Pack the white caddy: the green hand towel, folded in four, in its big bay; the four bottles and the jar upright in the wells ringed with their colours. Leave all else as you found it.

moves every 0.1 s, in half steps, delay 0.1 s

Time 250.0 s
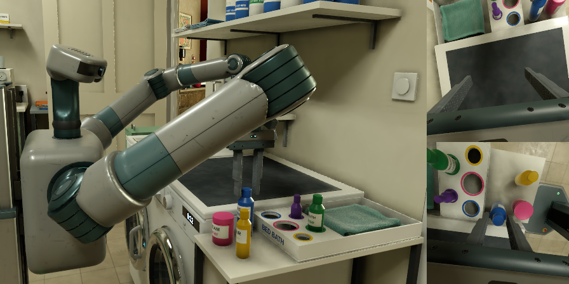C511 R526583492500600500408500461027e527505408 L539562558525594478409515462128e449517610

hold
R499494499
R499468499500500500494e491486502
R500436500e483476499
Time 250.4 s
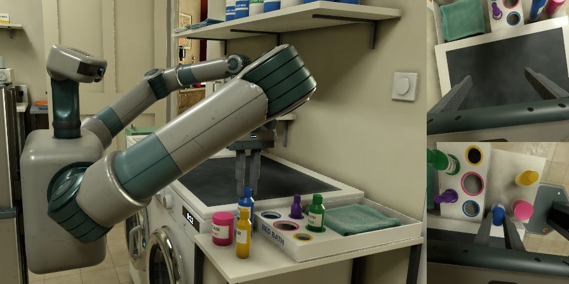C511 R526583492500600500408500461026e527505408 L539562558524594478409515462128e449517610

R503414503e479470503
R511412509e482476510
R536436522e496490525
R561464534e509504543
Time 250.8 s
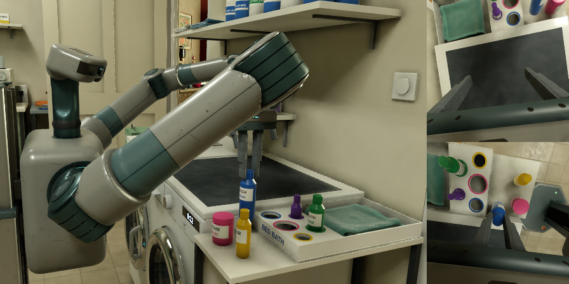C511 R527569493500600500408500461026e523500408 L539561558525594478409515462128e449517610

R577486544e519516553
R578498545500500500500e521522556
R562512536e520524546
R543524523e518522532
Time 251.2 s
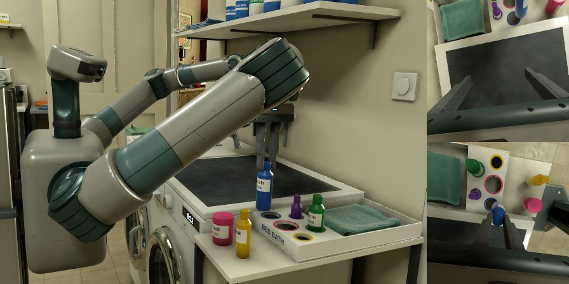C511 R541567501499600500408499461026e526502416 L539562558524594478409515462128e449517610

R521520511
R507510505
R500500500
hold
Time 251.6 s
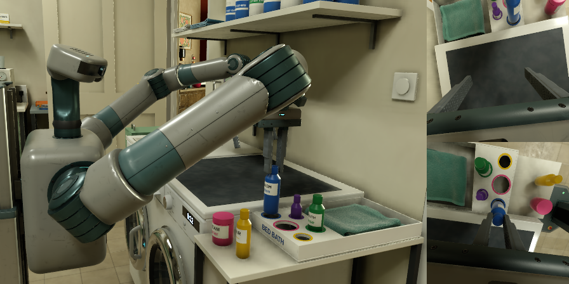C511 R545570503500600500408500461026e528504420 L539562558525594478409515462128e448517610

hold
R499502499
R499508496
R499522496
R499534496
R499544499
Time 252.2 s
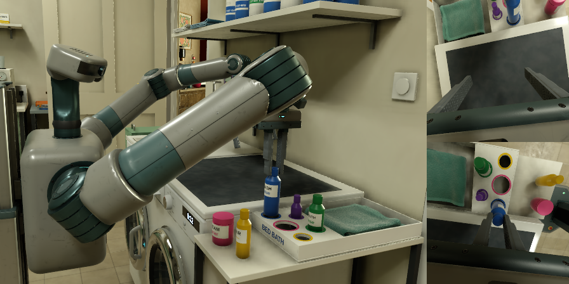C511 R545572503500600500408500461026e528505419 L539562558525594478409515462128e448517610

R499542499
R497534500
R497524500500500500512
hold
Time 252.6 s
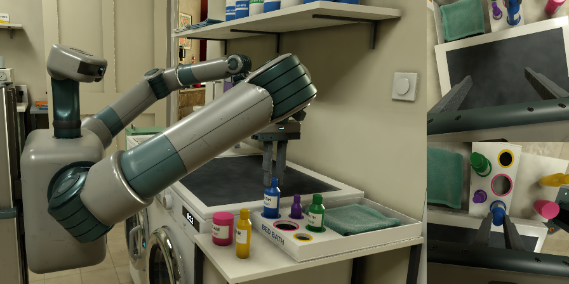C511 R545580503500600500408500461026e530508419 L539562558524594478409515462128e448517610

hold
hold
R499492499
R497460497
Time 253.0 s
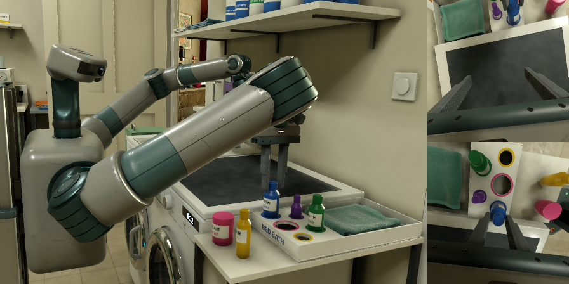C511 R545582503500600500408500461038e531509419 L539562558525594478409515462128e448517610

R492426494500500500509e480470499
R463418477e471460480
R430438458500500500512e468460459
R404466441e471470438
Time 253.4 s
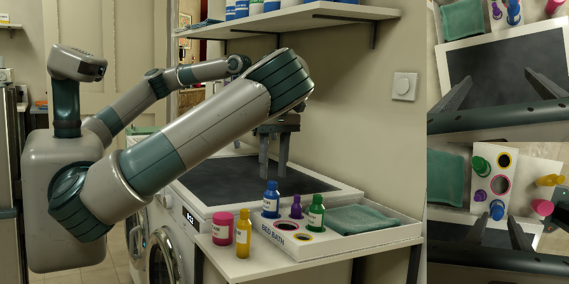C511 R543572502500600500408500461047e528504418 L539562558524594478409515462128e449517610

R393484432500500500510e472476431
R386496428e471480429
R387502429500500500506e471482435
R403520440e480492448
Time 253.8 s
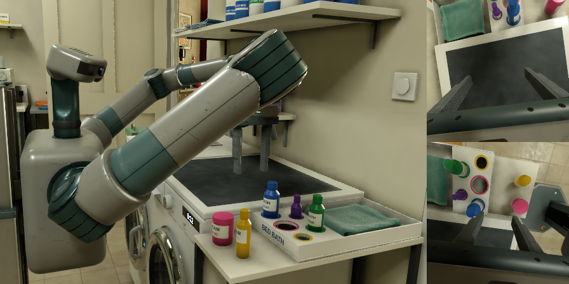C511 R525568491501600500408501461068e522499406 L539562558525594478409515462128e449517610

R423542454e493502466
R453564472e509516486
R478576488e521524502
R493582495e529530511
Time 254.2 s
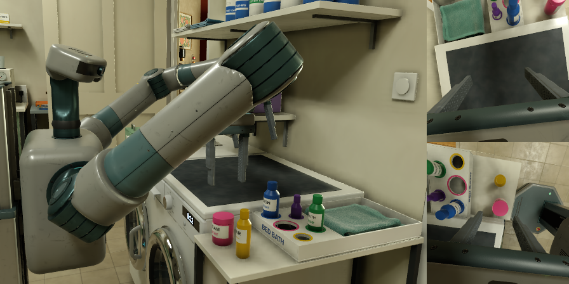C511 R511574482501600501408501461074e519498398 L539561558525594478409515462128e449517610

R497578497e529530514
R496552498e521522511
R497524500e511512506
Re504504502
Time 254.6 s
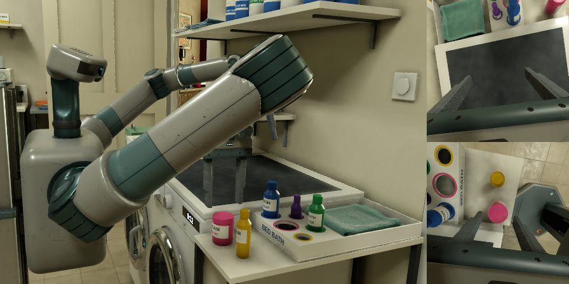C511 R510588481500600500408500461074e523502400 L539562558524594478409515462128e449517610

hold
hold
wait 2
R499518499
R499538499
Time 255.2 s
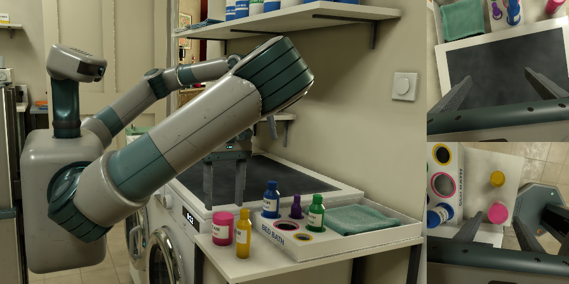C511 R510589481500600500408500461074e524502400 L539562558525594478409515462128e449517610

R499552499
R500550500
R499534499
R499516499500500500500
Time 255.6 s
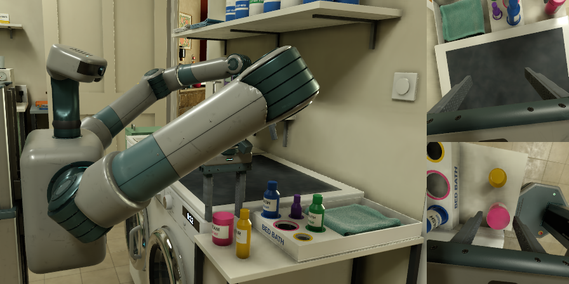C511 R511597482500600500408500461074e527506401 L539562558524594478409515462128e449517610

hold
hold
R497498500500500500476
hold
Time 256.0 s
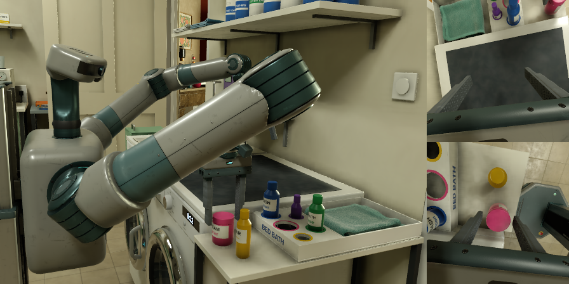C511 R511598481500600500408500461073e527507402 L539562558525594478409515462128e449517610

hold
hold
R499492499
R499460499e488484492
R503426500e475472485
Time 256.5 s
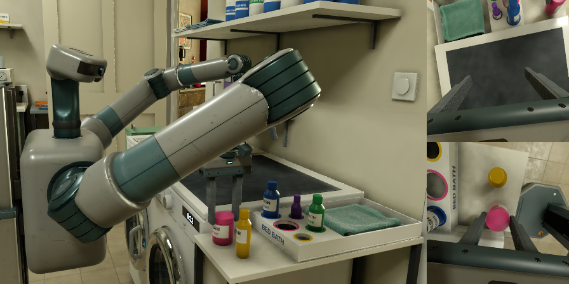C511 R511598481500600500408500461055e527507402 L539562558524594478409515462128e449517610

R518408502e475472482
R540414502e485486484
R572442505e503506492
R599474508e517522501
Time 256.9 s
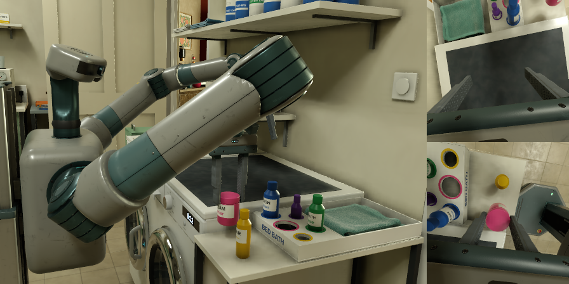C511 R515583482500600500408500461055e523502399 L539561558525594478409515462128e449517610

R614494510e525532510
R617498510e526532514
R617498510e526530520
R613500509e524530524
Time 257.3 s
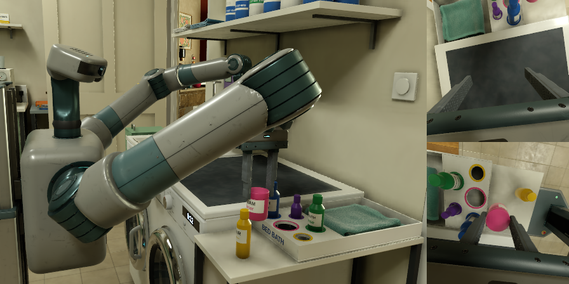C511 R535582484499600500408499461055e527507399 L539562558524594478409515462128e449517610

R596514508e524530524
R570524506e522528521
R538522503
hold
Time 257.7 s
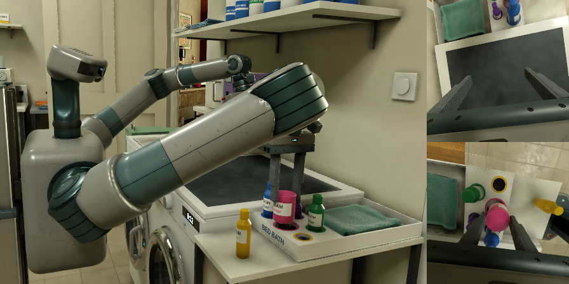C511 R552585485500600500408500461055e531513403 L539562558524594478409515462128e448517610

hold
hold
hold
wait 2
R497502500
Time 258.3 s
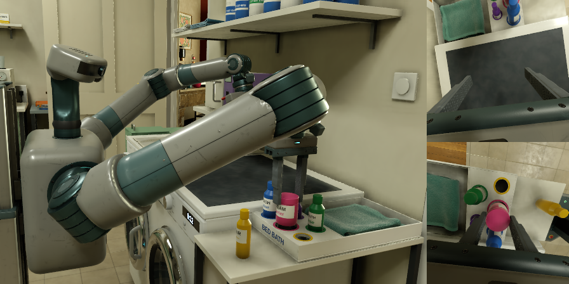C511 R552585485500600500408500461055e531513403 L539562558525594478409515462128e448517610

R497510500
R497522500
R499534499
R499542499
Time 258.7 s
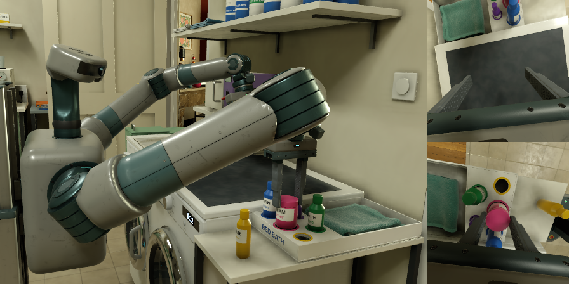C511 R552588485500600500408500461055e532514403 L539562558525594478409515462128e448517610

R497544500
R497534500
R497522500500500500512
hold
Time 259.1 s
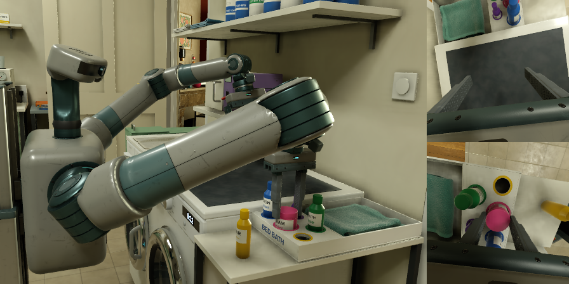C511 R552596485500600500408500461055e534517403 L539562558524594478409515462128e448517610

R499504499
R499500499
R499494499
R497464500e491484502
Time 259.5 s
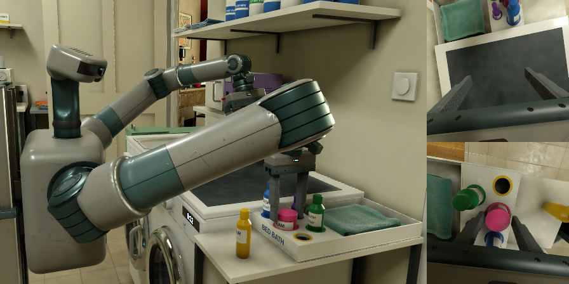C511 R552597485500600500408500461067e534518403 L539562558525594478409515462128e448517610

R494432497500500500494e483470499
R475418485e475462485
R454424466500500500488e472466466
R430446447e469474445
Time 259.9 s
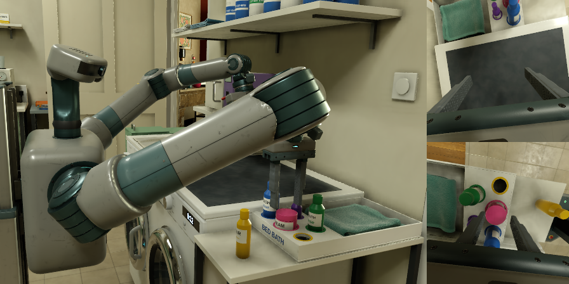C511 R550586484500600500408500461054e532513402 L539562558524594478409515462128e449517610

R415464436500500500493e468480432
R407476430e467486428
R406480429499500501493e465490429
R407482430e465494432
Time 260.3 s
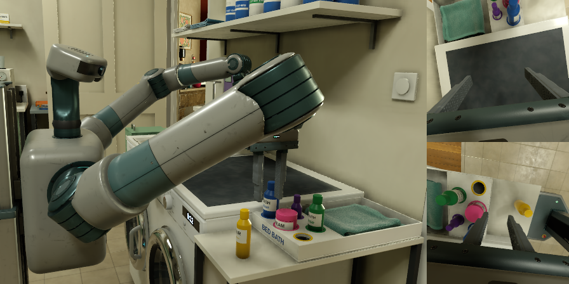C511 R536580473501600501408501461040e525509390 L539561558524594478409515462128e449517610

R417482438e468496440
R441488459e479496462
R471494480
hold
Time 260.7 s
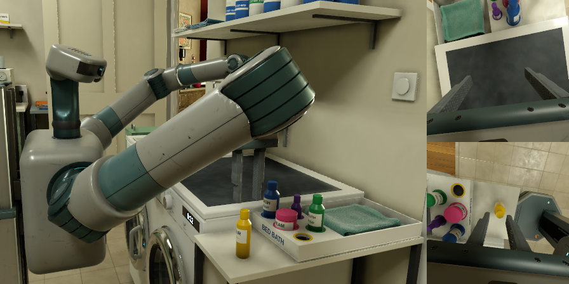C511 R523577463501600500408501461040e519507379 L539561558525594478409515462128e449517610

R497500500
hold
R497502500
R497516500
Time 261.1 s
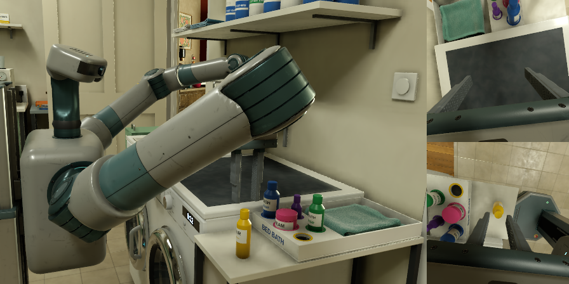C511 R522577463500600500408500461040e519507378 L539562558524594478409515462128e449517610

R500536500
R500550500
R500550500
R497534500
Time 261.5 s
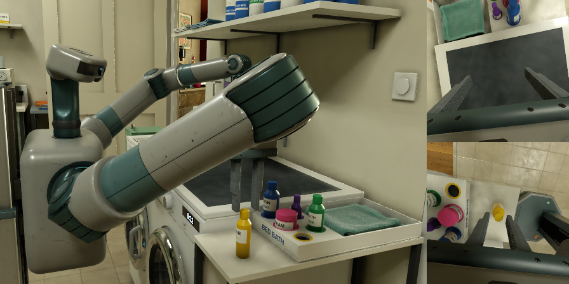C511 R523584463500600499408499461040e521510379 L539562558524594478409515462128e449517610

R497516500501500499500
hold
hold
hold
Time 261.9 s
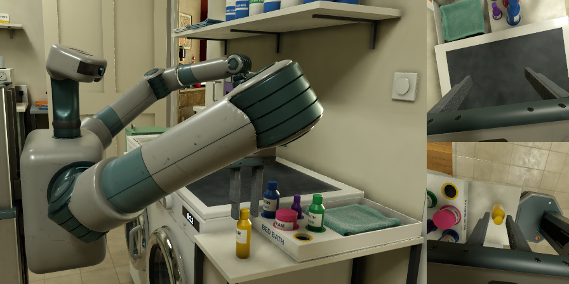C511 R522587463500600500408500461040e522512378 L539562558525594478409515462128e449517610

R500498500500500500476
hold
R497498500
hold
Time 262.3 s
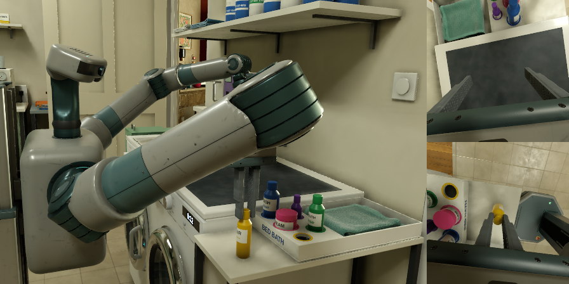C511 R523587463500600500408500461021e522512378 L539562558525594478409515462128e449517610

R497492500
R497462500500500500495e489484499
R500430500e480472499
R511410501e479470503
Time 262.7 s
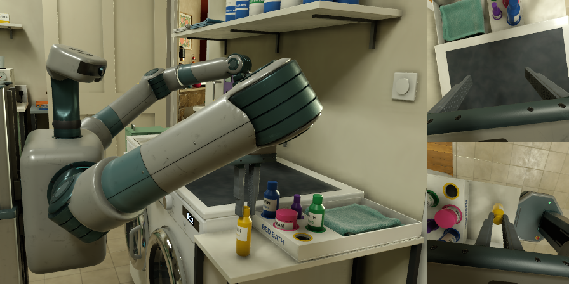C511 R523582463500600500408500461021e520509378 L539562558524595478409515462128e449517610

R528414504e487476509
R560442510e503492519
R586470514e518506526
R603492515e529516533
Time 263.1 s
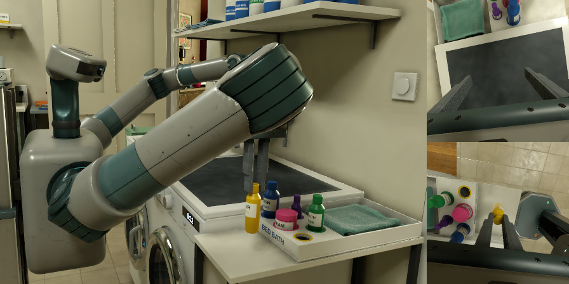C511 R529571464499600500408500461021e518506379 L539561558525594478409515462128e449517610

R608498515e531518537
R607498517e531516540
R603502515e529516541
R584514513
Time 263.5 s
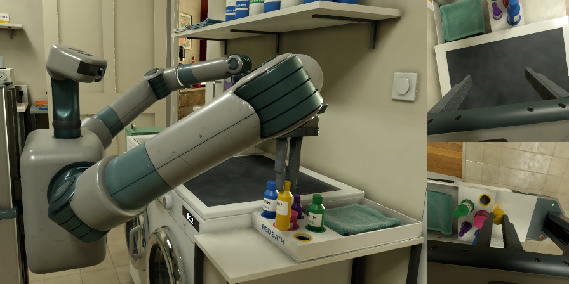C511 R549570467499600500408499461021e523509385 L539562558524594478409515462128e449517610

R562526509
R534522505
R513510502
hold
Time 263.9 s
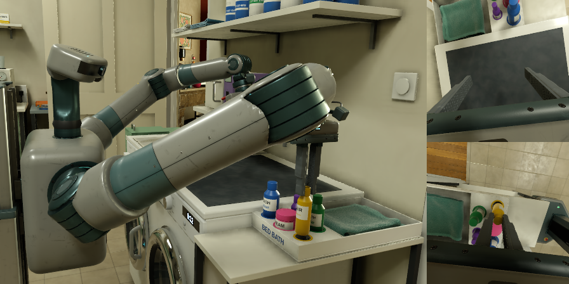C511 R560574468500600500408500461021e528512390 L539562558524594478409515462128e449517610

hold
hold
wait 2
R499502499
R499510499
